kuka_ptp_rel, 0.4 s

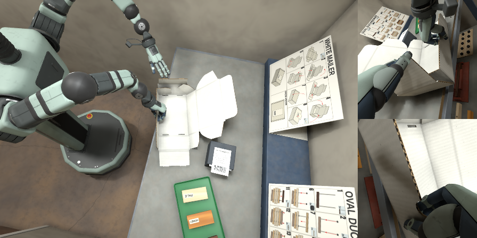R joints 120 -13 38 89 48 -3 -9, 527 -37 852, -12 -36 -93, 97 18 -19, 0, tips 13 34 103, 18 45 105, 3 43 104, -10 40 101. L joints 140 38 9 112 -9 -12 -72, 501 190 929, 7 -13 -99, -61 78 -14, 25, tips 47 -87 62, 22 -121 81, 5 -130 83, -15 -122 82. Torso joints 697. Base. Camera 600 -412 1744, 3 38 -92, 100 4 5

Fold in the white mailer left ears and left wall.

R: PTP_REL {A1 -0.29, A2 -1.10, A3 0.52, A4 -0.18, A5 3.19, A6 0.86, A7 6.17}
R: SET_middle({middle_x 0.5, middle_y 0.1, middle_z 1.3})
L: PTP_REL {A1 0.72, A2 0.94, A3 2.01, A4 5.83, A5 1.23, A6 12.27, A7 8.87}
L: SET_middle({middle_x -1.7, middle_y 1.0, middle_z 3.2})
